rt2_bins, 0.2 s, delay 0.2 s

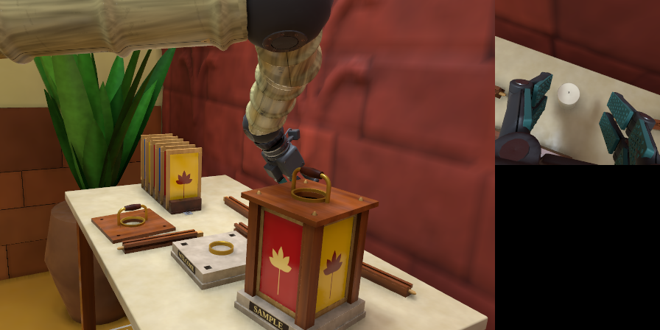R 885 -91 918, 64 12 -76, 10 -99 -7, 76. Base. Camera 223 -915 1233, 50 83 -24, 86 -51 5

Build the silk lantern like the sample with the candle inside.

0 136 134 114 123 127 106 82 128 128 128
